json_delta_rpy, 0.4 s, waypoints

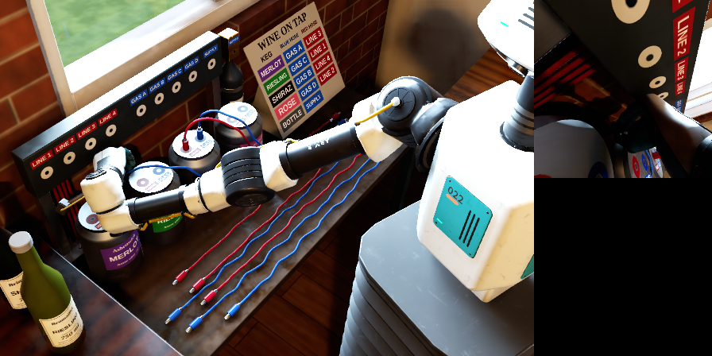R 382 -701 186, -41 -28 -87, -9 -93 35, 11, tips 15 33 125, 21 60 126, 4 59 126, -13 55 122, -28 56 109. Base. Camera 608 303 1187, -38 -58 -72, -85 53 1

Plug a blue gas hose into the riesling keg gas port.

{"arm": {"position": {"x": 1.0, "y": 0.8, "z": 1.4}, "rotation": {"roll": 0.0, "pitch": -0.1, "yaw": 0.0}, "grip": 0.00, "thumb": {"thumb_x": 0.5, "thumb_y": 9.5, "thumb_z": -2.5}, "index": {"index_x": 0.2, "index_y": -6.7, "index_z": -2.1}, "middle": {"middle_x": 0.2, "middle_y": -2.0, "middle_z": -1.1}, "ring": {"ring_x": 0.0, "ring_y": -2.0, "ring_z": -1.0}, "little": {"little_x": 0.0, "little_y": -0.5, "little_z": 0.0}}, "base": {"forward": 0.1, "left": 0.1, "turn_left": 0.0}}
